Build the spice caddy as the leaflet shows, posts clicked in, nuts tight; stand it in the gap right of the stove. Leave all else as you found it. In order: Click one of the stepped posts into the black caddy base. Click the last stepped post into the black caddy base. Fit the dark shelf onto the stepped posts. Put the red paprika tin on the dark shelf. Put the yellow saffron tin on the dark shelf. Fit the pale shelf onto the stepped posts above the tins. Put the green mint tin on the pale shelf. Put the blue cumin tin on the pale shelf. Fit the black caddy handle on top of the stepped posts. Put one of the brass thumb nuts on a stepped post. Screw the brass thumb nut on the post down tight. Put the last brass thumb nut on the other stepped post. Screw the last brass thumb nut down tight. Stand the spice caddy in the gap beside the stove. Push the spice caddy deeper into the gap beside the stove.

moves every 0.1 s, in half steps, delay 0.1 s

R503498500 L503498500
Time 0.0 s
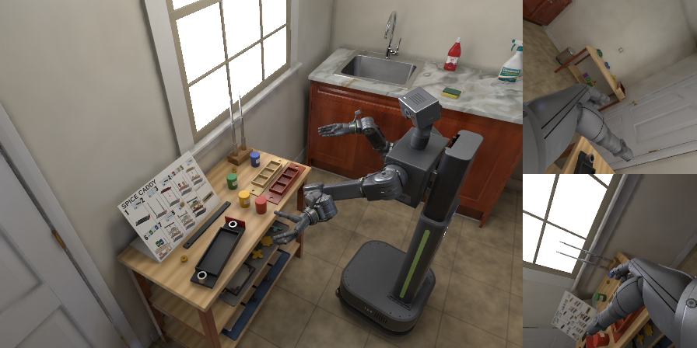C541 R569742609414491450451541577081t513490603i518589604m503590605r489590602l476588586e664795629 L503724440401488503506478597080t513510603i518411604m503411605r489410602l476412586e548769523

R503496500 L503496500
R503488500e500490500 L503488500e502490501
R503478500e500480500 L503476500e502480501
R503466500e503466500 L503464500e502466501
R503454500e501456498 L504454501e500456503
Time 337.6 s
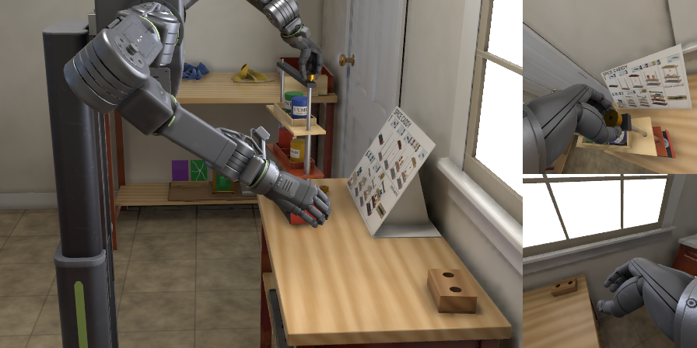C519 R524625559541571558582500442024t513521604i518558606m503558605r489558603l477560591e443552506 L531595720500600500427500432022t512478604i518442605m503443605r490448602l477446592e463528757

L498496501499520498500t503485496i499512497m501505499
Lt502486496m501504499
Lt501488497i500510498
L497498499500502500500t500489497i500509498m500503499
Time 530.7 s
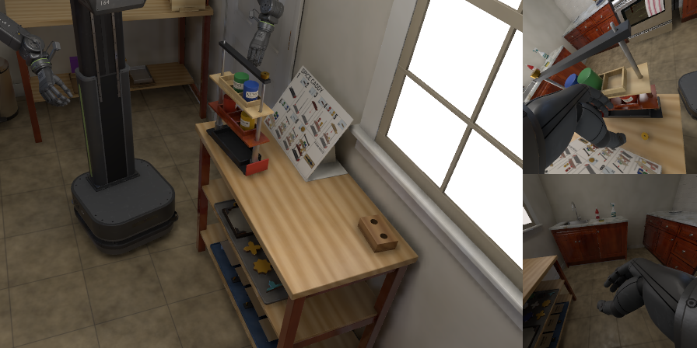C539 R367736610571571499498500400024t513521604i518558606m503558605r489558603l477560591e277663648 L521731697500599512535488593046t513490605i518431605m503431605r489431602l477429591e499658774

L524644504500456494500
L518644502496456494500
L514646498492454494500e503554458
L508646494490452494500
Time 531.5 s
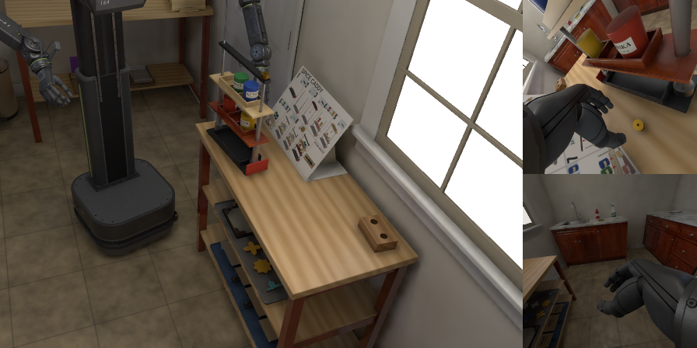C539 R367736610571571499498500400024t513521604i518558606m503558605r489558603l477560591e277663648 L526779695499600506485494599046t513490605i518431605m503431605r489431602l477429591e499679761

L494594488490482498500
L496574492
L496560496
L496540500
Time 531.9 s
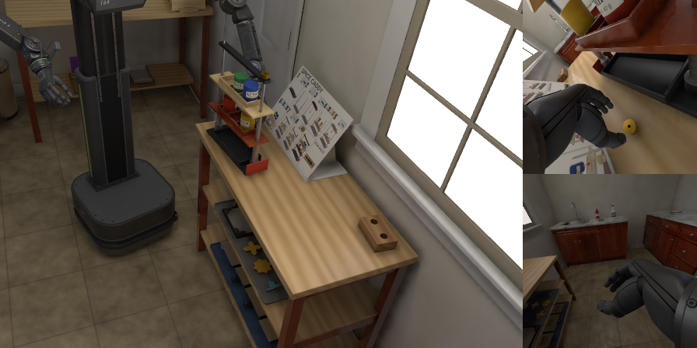C539 R367736610571571499498500400024t513521604i518558606m503558605r489558603l477560591e277663648 L526794693499600501475499597046t513490605i518431605m503431605r489431602l477429591e494695758

L496520502498498498500
L498506502
hold
L500500500500500500500
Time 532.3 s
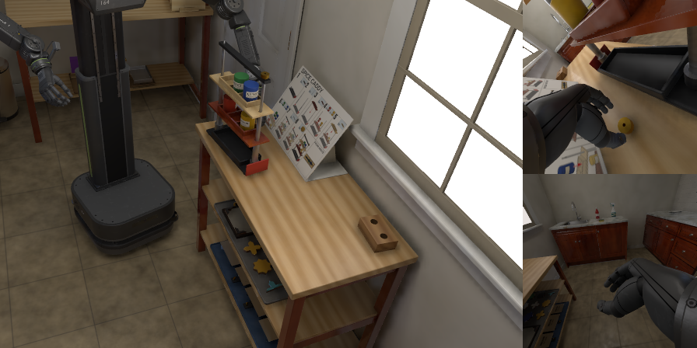C539 R367736610571571499498500400024t513521604i518558606m503558605r489558603l477560591e277663648 L526798693500600500474500597046t513490605i518431605m503431605r489431602l477429591e491701756

hold
hold
L498498502
L498508500
L500526500
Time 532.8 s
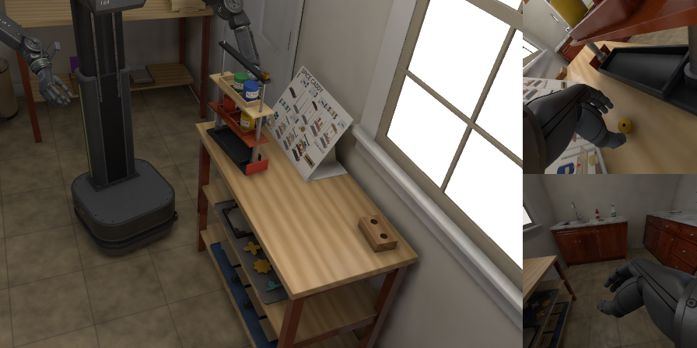C539 R367736610571571499498500400024t513521604i518558606m503558605r489558603l477560591e277663647 L526798693500600500474500597046t513490605i518431605m503431605r489431602l477429591e491701756

L500540500
L500542504
L500538504
L498532504
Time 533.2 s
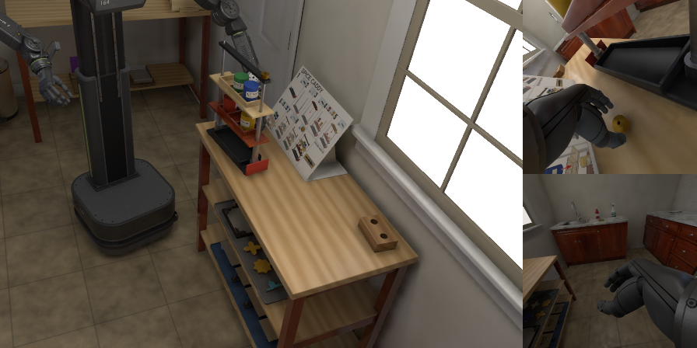C539 R367736610571571499498500400024t513521604i518558606m503558605r489558603l477560591e277663648 L526804692500600500474500597046t513490605i518431605m503431605r489431602l477429591e487707753

L496524504
L498514502
hold
hold
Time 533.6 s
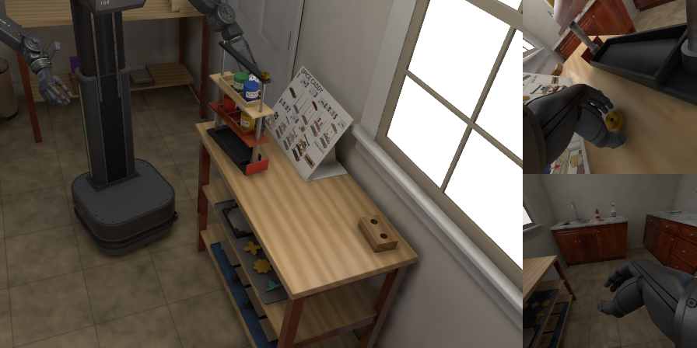C539 R367736610571571499498500400024t513521604i518558606m503558605r489558603l477560591e277663648 L526808693500600500474500597046t513490605i518431605m503431605r489431602l477429591e483712750

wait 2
Lt500494500i500506500m500506500r500506500l500506500
Lt500489500i500511500m500511500r500511500l500512500
Lt500488500i500512500m500512500r500511500l500511500
Lt500495499i500503499m500501499r500505500l500505500
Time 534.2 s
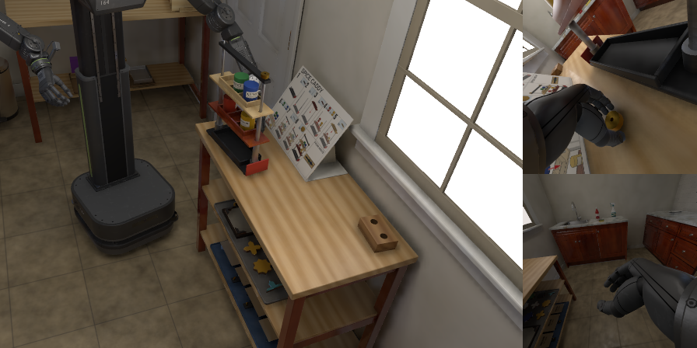C539 R367736610571571499498500400024t513521604i518558606m503558605r489558603l477560591e277663648 L526808693500600500474500597031t513483605i518439605m503439606r489439602l477438592e483712749

Lt501487497i500505499m500502499r500504500l500504500
Lt502480493i499510497m501504498
Lt502480493i499512497
Lt502482494i499515496m500507498r500503500l500502500
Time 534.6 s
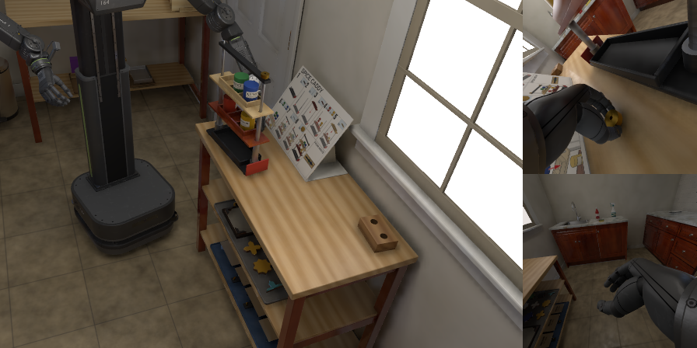C539 R367736610571571499498500400024t513521604i518558606m503558605r489558603l477560591e277663648 L526808693500600500474500597023t513477603i518440605m503441605r489444602l477443592e483712749

Lm500507498
hold
Lt501482494
hold
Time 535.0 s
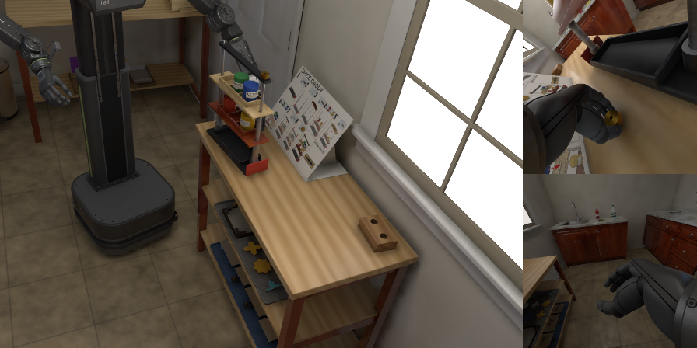C539 R367736610571571499498500400024t513521604i518558606m503558605r489558603l477560591e277663648 L526808693500600500474500597022t513476604i517441605m503442605r489446602l477444592e483712749

L500496502
L500478502
L500456500
L502430500
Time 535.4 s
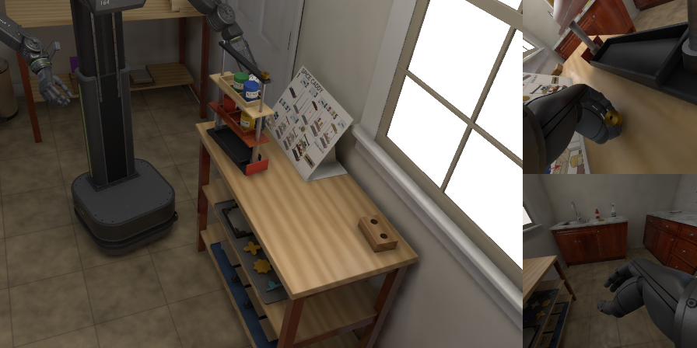C539 R367736610571571499498500400024t513521604i518558606m503558605r489558603l477560591e277663648 L526807693500600500474500597022t513477604i517441605m503442605r489447602l477444592e483711750

L504414502500498502500
L504414502
L506418502502498504500
L508412502502500504500e540414513
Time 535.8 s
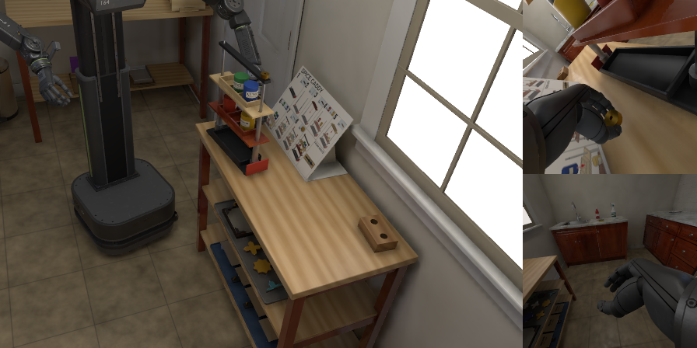C539 R367736610571571499498500400024t513521604i518558606m503558605r489558603l477560591e277663648 L527795692500600500473500596022t513477604i517441605m503442605r489447602l477444592e492699757

L514400500502502506500e536408510
L518384500504504506500e532402514
L520372500504504508500e524402522
L518364500506506508500
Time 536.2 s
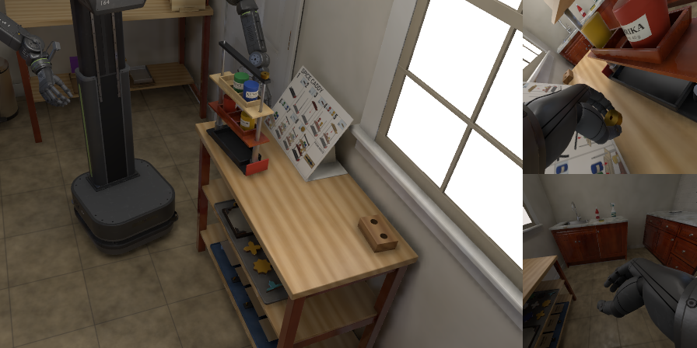C539 R367736610571571499498500400024t513521604i518558606m503558605r489558603l477560591e277663648 L529780692498600502474498597022t513477604i517441605m503442605r489447602l477444592e498684759

L516362500506506508500
L512360498508508508500
L508358498508506508500
L500358500508506508500
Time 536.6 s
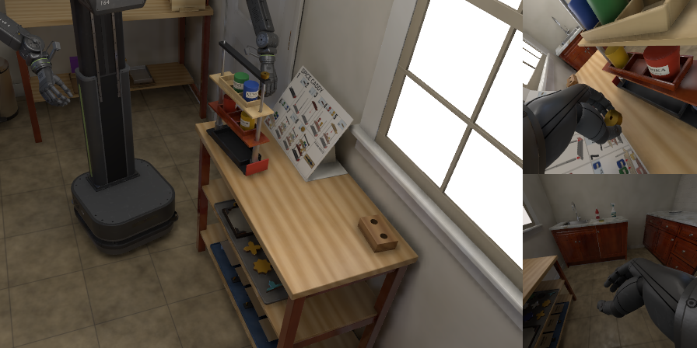C539 R367736610571571499498500400024t513521604i518558606m503558605r489558603l477560591e277663648 L532758692493600505477494597022t513477604i517441605m503442605r489447602l477444592e500669764

L492358500506504508500
L478360500506500506500
L466364500504496504500
L454374501504492500500
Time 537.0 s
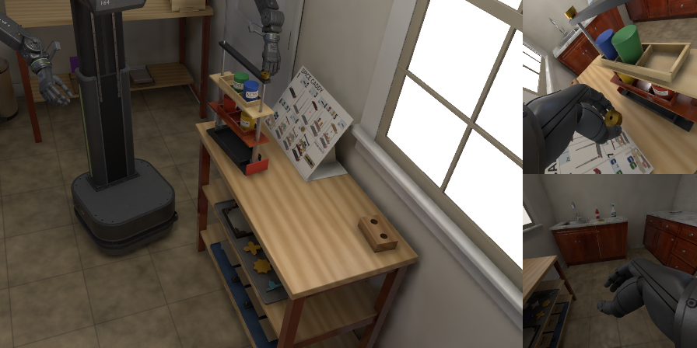C539 R367736610571571499498500400024t513521604i518558606m503558605r489558603l477560591e277663648 L530732692489599509479489597022t513477604i517441605m503442605r489447602l477444592e499659773

L442384501502488498500
L432398499500484496500
L424410497498480494500
L412420495496474492500
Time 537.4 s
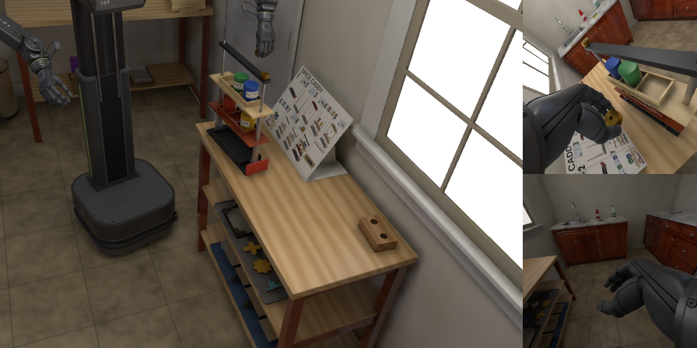C539 R367736610571571499498500400024t513521604i518558606m503558605r489558603l477560591e277663648 L522716692489599509473488596022t513477604i517441605m503442605r489447602l477444592e497656779

L398426495494470490500
L386434492492468488500e490484522
L382444490490468486500
L396462489490474488500
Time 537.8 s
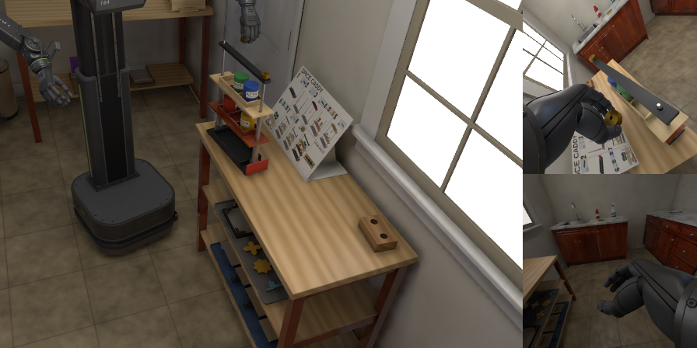C539 R367736610571571499498500400024t513521604i518558606m503558605r489558603l477560591e277663648 L507703691494600505458493590022t513477604i517441605m503442605r489447602l477444592e495654785

L416478489492480492500
L448492493494488496500
hold
hold
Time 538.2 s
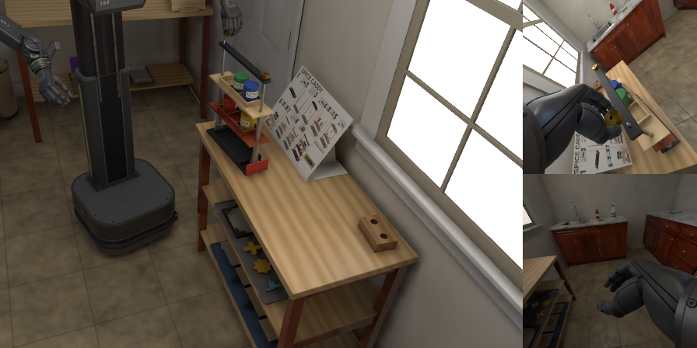C539 R367736610571571499498500400024t513521604i518558606m503558605r489558603l477560591e277664648 L492699688500600500446500584022t513477604i517441605m503442605r489447602l477444592e495651783

hold
hold
L498498502
L496506502
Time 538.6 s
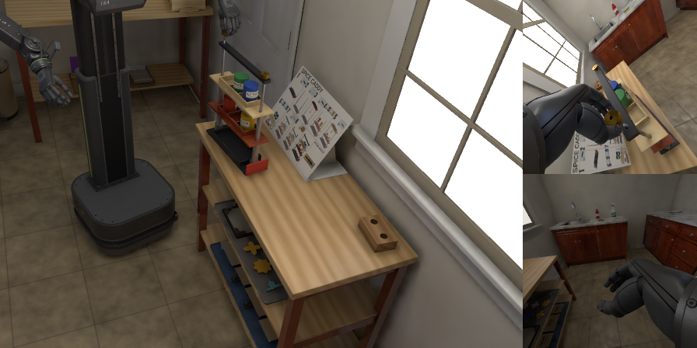C539 R367736610571571499498500400024t513521604i518558606m503558605r489558603l477560591e277664648 L491699688500600499446500584022t513477604i517441605m503442605r489447602l477444592e495651783

L494520504502500500500
L494528506
L494530506
L496522506
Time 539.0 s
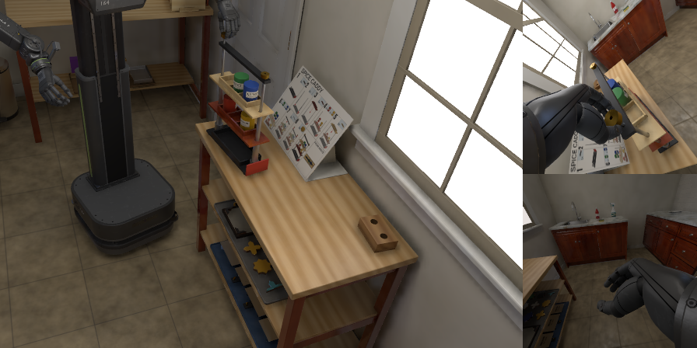C539 R367736610571571499498500400024t513521604i518558606m503558605r489558603l477560591e277664648 L491702689500600500446500584022t513477604i517441605m503442605r489447602l477444592e495652782

L498512506
hold
hold
L498502504
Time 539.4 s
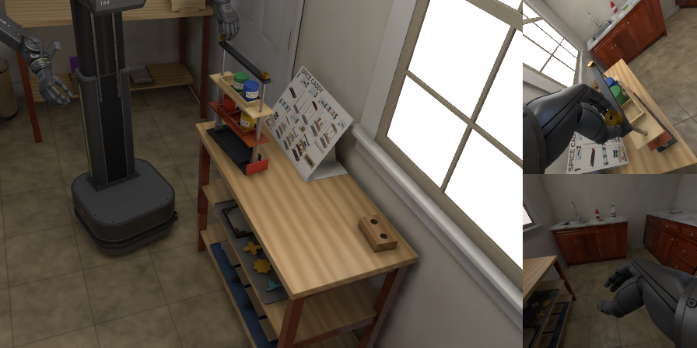C539 R367736610571571499498500400024t513521604i518558606m503558605r489558603l477560591e277664648 L490704689500600500446500584022t513477604i517441605m503442605r489447602l477444592e495653782

L496502504
L496502502
L496502500t501483495i500514496
L498502500
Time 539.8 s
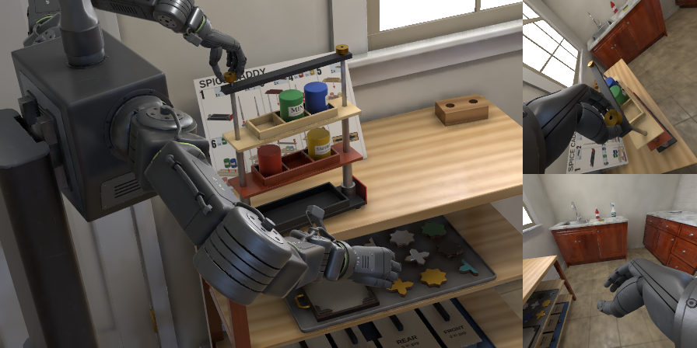C532 R527737547509571570599500487024t513521604i518558606m503558605r489558603l477560591e480664462 L463704678500600500410500455022t512477604i517441605m503442604r489447602l477444592e371653694

L500502502
hold
L498502502
L496504500t502481494
L496506500
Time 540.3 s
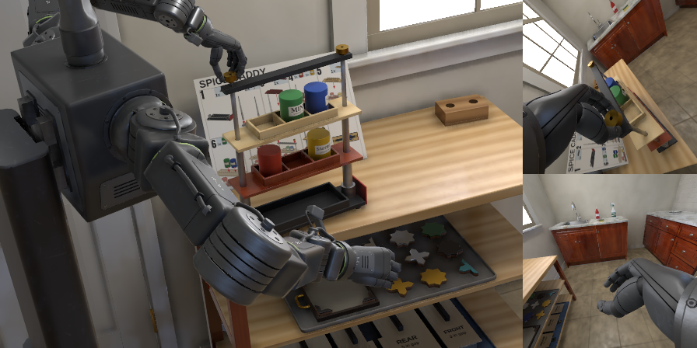C532 R527737547509571570599500487024t513521604i518558606m503558605r489558603l477560591e480664462 L463704678500600500410500455022t512478604i518442605m503443604r489447602l477444592e371653694

L496508498
L496512498
hold
L496512500498500502500
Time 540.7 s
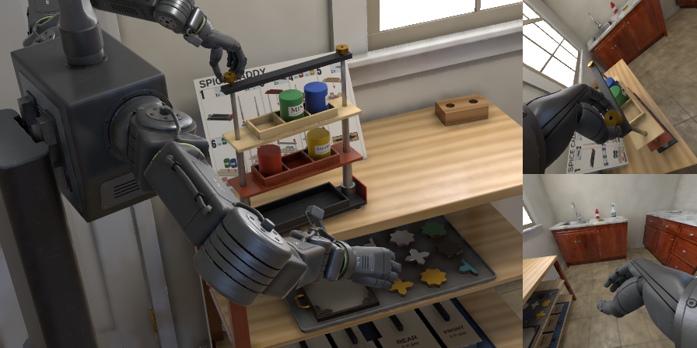C532 R527737547509571570599500487024t513521604i518558606m503558605r489558603l477560591e480664462 L463705678500600500410500455022t512478604i518442605m503443604r489447602l477444592e371653694

hold
hold
hold
L496500500
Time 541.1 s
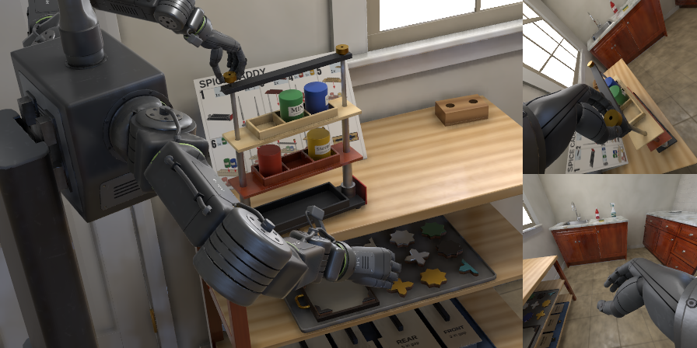C532 R527737547509571570599500487024t513521604i518558606m503558605r489558603l477560591e480664462 L463705678500600500410500456022t512478604i518442605m503443604r489447602l477444592e371653694

L496494500
L498494500
hold
L496498500
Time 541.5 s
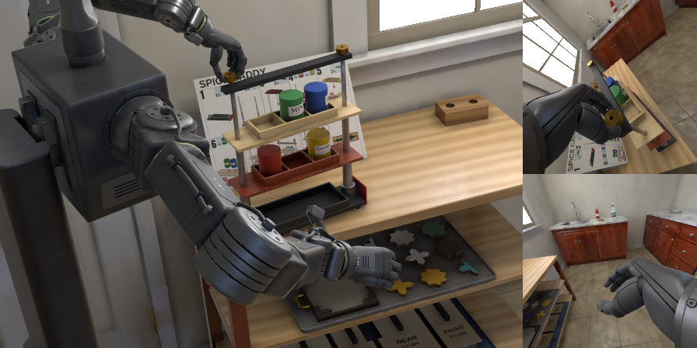C532 R527737547509571570599500487024t513521604i518558606m503558605r489558603l477560591e480664462 L463704678499600499410499455022t512478604i518442605m503443604r489447602l477444592e371653694

Lt503481494
hold
L496498498
L496498496
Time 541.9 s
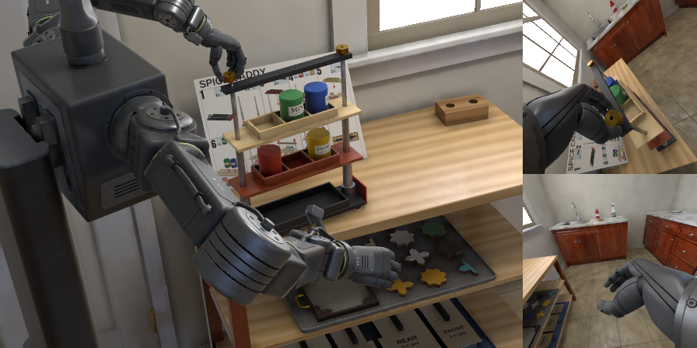C532 R527736547509571570599500487024t513521604i518558606m503558605r489558603l477560591e480664462 L463704679499600499410499455022t512478604i518442605m503443604r489447602l477444592e371653694

L497498494
L500500496
L502500498
L502500500
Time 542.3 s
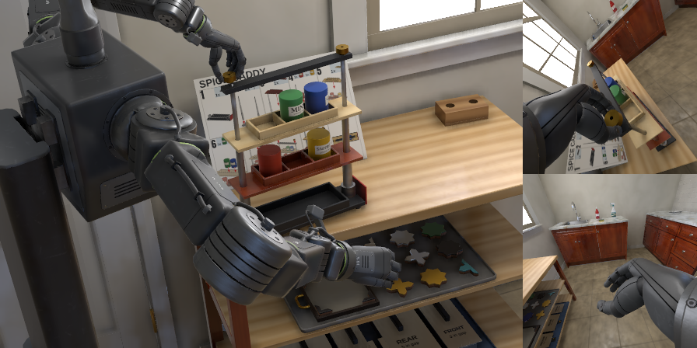C532 R527736547509571570599500487024t513521604i518558606m503558605r489558603l477560591e480664462 L463704678499600499410499455022t512478604i518442605m503443604r489447602l477444592e371653694

L500498502
L498498502
L496498502
L494500503
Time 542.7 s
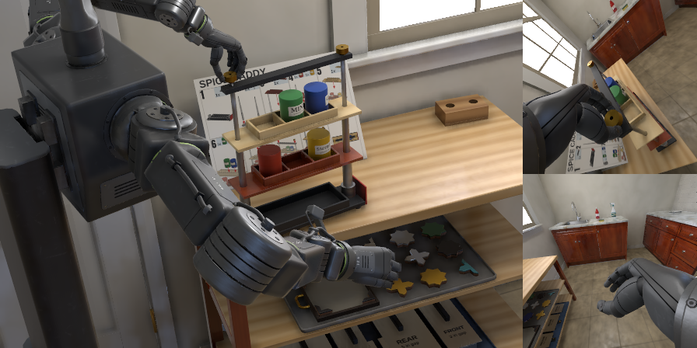C532 R527737547509571570599500487024t513521604i518558606m503558605r489558603l477560591e480664462 L463704678499600499410499455022t513478604i518442605m503443604r489447602l477444592e371653694

L492500503
L492500499
hold
L495500494
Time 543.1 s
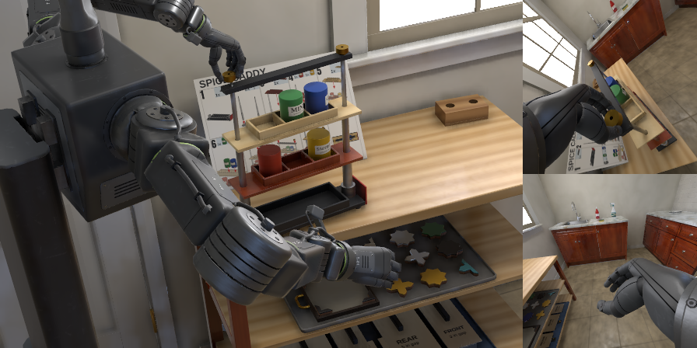C532 R527736547509571570599500487024t513521604i518558606m503558605r489558603l477560591e480664462 L462704679499600499410499456022t513478604i518442605m503443604r489447602l477444592e370653694

L497500492
L499500492
L501500494
L504500496
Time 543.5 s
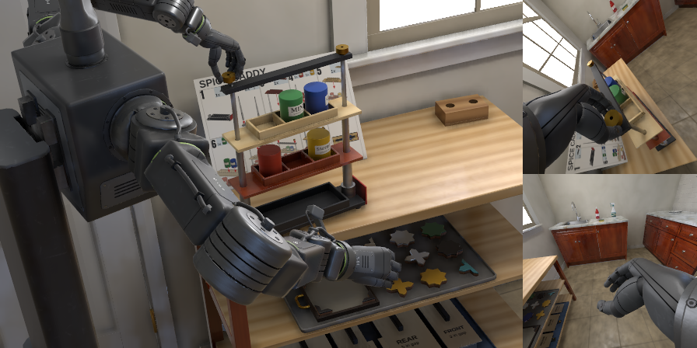C532 R527736547509571570599500487024t513521604i518558606m503558605r489558603l477560591e480664462 L462704678499600500410499455022t513478604i518442605m503443604r489447602l477444592e370653694

L504500498
L504500502t504481494
L504500504
L502500504
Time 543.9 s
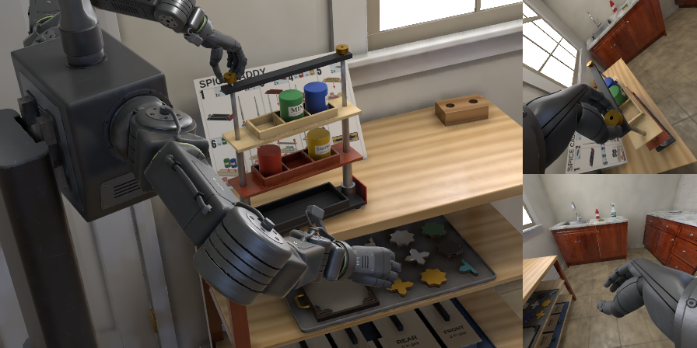C532 R527737547509571570599500487024t513521604i518558606m503558605r489558603l477560591e480664462 L463705678499600499410499455022t514478604i518442605m503444604r489447602l477444592e371653694

L499500506
hold
L492500505t501480494
L490500503
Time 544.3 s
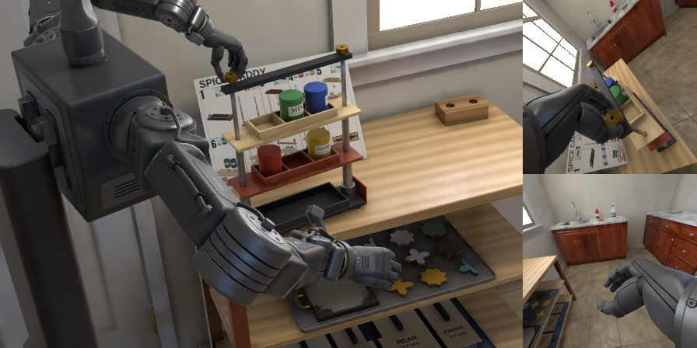C532 R527737547509571570599500487024t513521604i518558606m503558605r489558603l477560591e480664462 L463705679499600499410499456022t515478604i518442605m503444604r489447602l477444592e371653694

L490500501
L494502497
L497504494t500481494m500505498
L497506494
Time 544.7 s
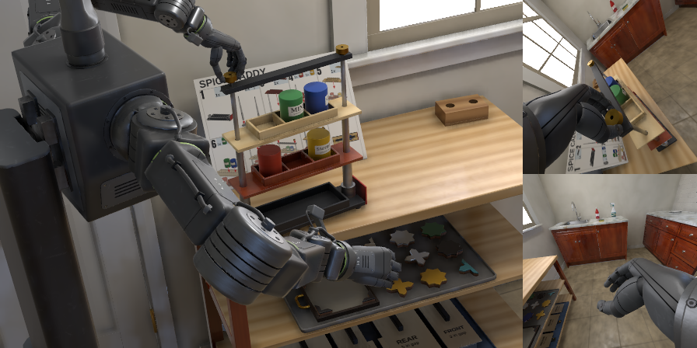C532 R527737547509571570599500487024t513521604i518558606m503558605r489558603l477560591e480664462 L463705679499600499410499455022t515477604i518441605m503443604r489447602l477444592e370653694

L498508496
hold
hold
hold
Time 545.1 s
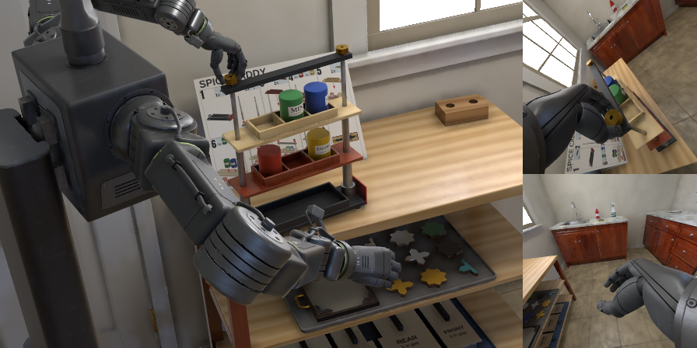C532 R527737547509571570599500487024t513521604i518558606m503558605r489558603l477560591e480664462 L463706679499600500410499455022t513477604i518441605m503443604r489447602l477444592e371654694

hold
hold
hold
L500498498500492498500t501491498i500507499m500504499
L500498498502484498500t500501500i500501500m500501500
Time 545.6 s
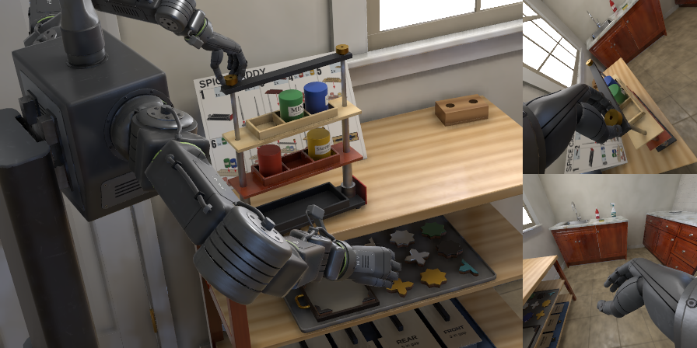C532 R527737547509571570599500487024t513521604i518558606m503558605r489558603l477560591e480664462 L463706679499600499411499455022t513476604i518441605m503442605r489447602l477444592e371654694

L500498498502474500500i500499500m500499500r500499500l500499500
L500498498502466500500t500501500i500498500m500498500r500498500l500498500e533480505
L500498500500460500500t501501500i500498500m500498500r500497500l500497500
L500498500500460500500t501502500i500497500m500497500r500496500l500496500
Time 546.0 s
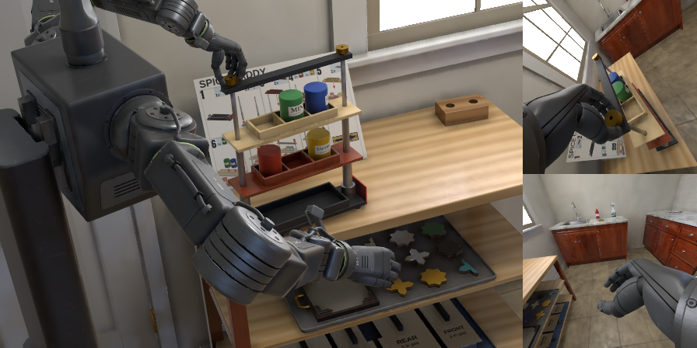C532 R527736547509571570599500487024t513521604i518558606m503558605r489558603l477560591e480664462 L463706679500600500418500442027t512479604i518439605m502440605r489445602l477443592e374652694

L500500500500470500500t501507500i500496500m500496500r500491500l500491500
Li500498500m501497500r500492500
Lt500504500
hold
